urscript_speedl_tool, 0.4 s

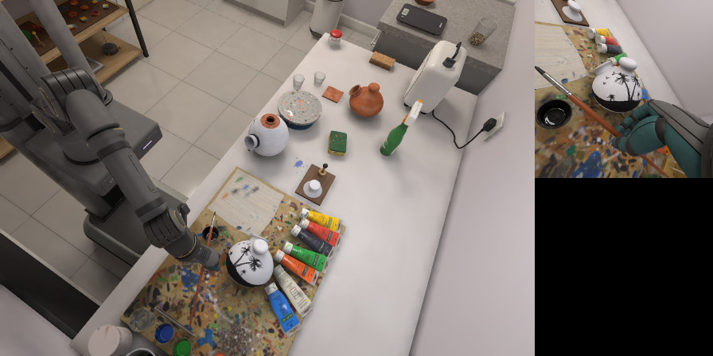R -106 763 173, -25 97 2, 92 25 -30, 7, tips 13 33 104, 18 50 105, 4 54 105. Base. Camera 1633, 7 87 49, 100 -8 0

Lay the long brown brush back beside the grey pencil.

speedl(in_tool([-0.153, 0.089, 0.101, -0.47, -0.12, -0.04]), a=5)
rq_move(241)
set_thumb([0.000, 0.000, 0.000])
set_index([0.000, 0.000, 0.000])
set_middle([0.000, 0.000, 0.000])
set_base([0.000, 0.000, 0.000])
